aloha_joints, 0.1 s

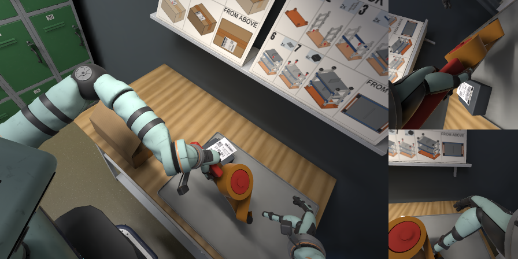R joints 59 115 -45 122 100 -38 94, 500 -338 278, 31 60 -74, 89 -46 0, 81, tips 13 -10 103, 18 90 104, 3 90 105. L joints 116 27 -83 99 85 -89 90, 501 -103 211, 27 20 -94, -81 58 -11, 0, tips 66 -41 85, 16 -27 71, 5 -25 66. Torso joints 211. Base. Camera 214 -205 793, 50 30 -82, 64 -76 11
[2.022, 0.472, -1.457, 1.727, 1.483, -1.549, 1.577, 0.00, 0.066, -0.041, 0.085, 0.016, -0.027, 0.071, 0.005, -0.025, 0.066, 1.029, 2.011, -0.785, 2.134, 1.740, -0.662, 1.635, 1.00, 0.013, -0.010, 0.103, 0.018, 0.090, 0.104, 0.003, 0.090, 0.105, 0.211, 0.000, 0.000, 0.000]

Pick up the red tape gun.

[2.041, 0.552, -1.424, 1.766, 1.491, -1.528, 1.383, 0.00, 0.055, -0.054, 0.084, 0.016, -0.025, 0.065, 0.005, -0.025, 0.062, 1.028, 2.012, -0.785, 2.135, 1.739, -0.661, 1.636, 1.00, 0.013, -0.010, 0.104, 0.018, 0.089, 0.105, 0.003, 0.090, 0.105, 0.211, 0.000, 0.000, 0.000]
